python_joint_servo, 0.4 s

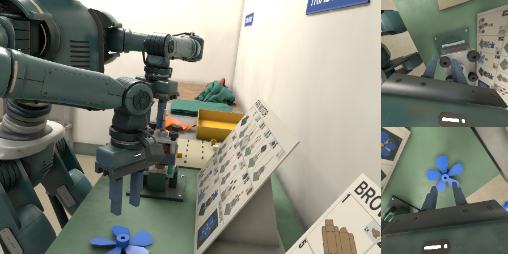R joints 89 76 -103 126 -99 78 -100, 346 -305 97, 1 1 -100, -48 -88 -1, 36. L joints 89 18 -88 120 -90 92 -10, 311 11 174, 0 0 -100, 93 -36 0, 34. Torso joints 379. Base. Camera 520 -864 421, -12 96 -27, 98 15 11
right.servo_j([1.550, 1.320, -1.804, 2.202, -1.727, 1.357, -1.744])
right.gripper.move(0.036)
left.servo_j([1.555, 0.322, -1.530, 2.091, -1.562, 1.612, -0.169])
left.gripper.move(0.034)
torso.move(0.379)
base.move(0.000, 0.000, 0.000)

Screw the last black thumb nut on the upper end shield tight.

left.servo_j([1.552, 0.322, -1.527, 2.090, -1.564, 1.616, 0.779])
